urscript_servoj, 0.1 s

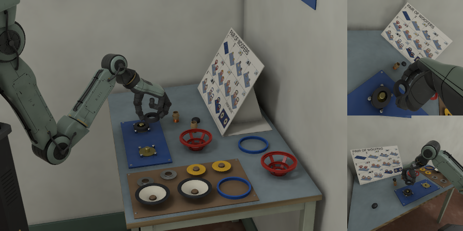R joints 18 9 119 -16 -94 21, 558 -194 79, 1 0 -100, 70 -71 1, 50, tips 19 19 148, 31 88 150, 8 88 150, -14 52 67. Torso joints 590. Base. Camera -947 -1022 999, 79 39 -48, 42 -91 -5
servoj([0.3112, 0.1635, 2.0795, -0.2793, -1.6423, 0.3745])
rq_move(143)
set_thumb([0.019, 0.019, 0.148])
set_index([0.031, 0.088, 0.150])
set_middle([0.008, 0.088, 0.150])
set_ring([-0.014, 0.052, 0.067])
set_torso([0.590])
set_base([0.000, 0.000, 0.0000])

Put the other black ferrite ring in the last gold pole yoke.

servoj([0.3733, 0.0874, 2.1854, -0.2861, -1.6795, 0.3594])
rq_move(177)
set_thumb([0.020, 0.032, 0.147])
set_index([0.030, 0.082, 0.149])
set_middle([0.008, 0.083, 0.148])
